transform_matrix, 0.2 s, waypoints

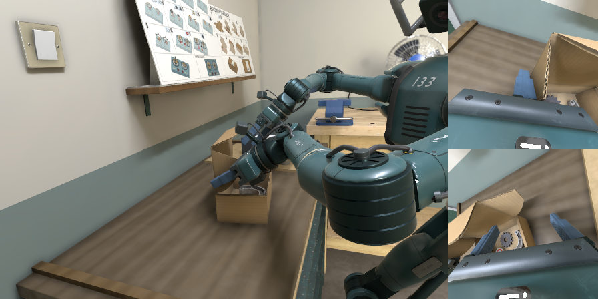R 510 -157 946, 68 13 -72, -13 -95 -29, 106. L 556 103 912, 86 -9 -50, -11 -99 0, 0. Base. Camera 374 729 1165, 24 -94 -26, -97 -23 -7
right matrix: 0.721 -0.133 0.680 0.510 -0.296 -0.947 0.129 -0.157 0.627 -0.294 -0.722 0.946; gripper: 0.106
left matrix: 0.498 -0.106 0.861 0.556 -0.057 -0.994 -0.090 0.103 0.865 -0.004 -0.501 0.912; gripper: 0.000
base: 0.000 0.000 0.000

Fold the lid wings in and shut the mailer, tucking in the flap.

right matrix: 0.648 -0.191 0.738 0.534 -0.431 -0.890 0.148 -0.172 0.628 -0.414 -0.659 0.966
left matrix: 0.498 -0.105 0.861 0.556 -0.057 -0.995 -0.088 0.103 0.865 -0.005 -0.501 0.912
